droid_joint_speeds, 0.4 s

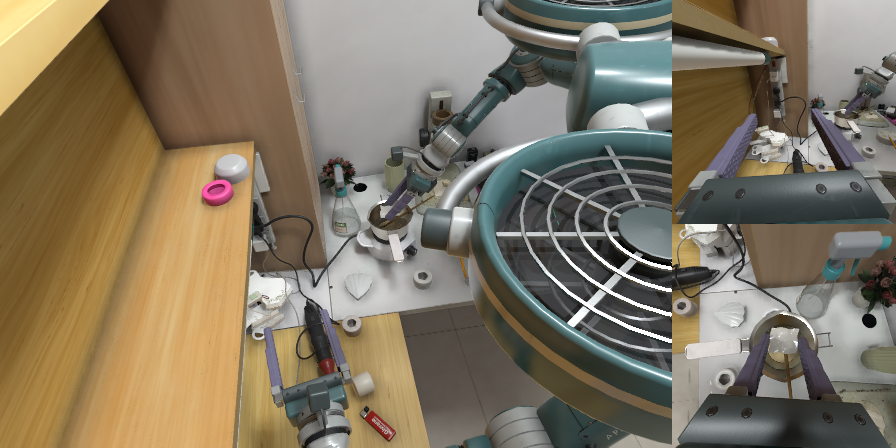R joints 83 55 -119 98 44 -33 -118, 440 -238 139, 54 12 -83, 21 -98 0, 41. L joints 30 25 11 55 105 -78 91, 480 208 291, 57 -82 0, -82 -57 0, 80. Torso joints 617. Camera 250 494 852, 30 -64 -70, -94 -31 -12

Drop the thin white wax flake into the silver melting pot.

[-0.15, -0.13, 0.02, -0.24, -0.07, 0.12, 0.05, 0.51, 0.00, 0.00, 0.00, 0.00, 0.00, 0.00, 0.00, 0.00, 0.000]
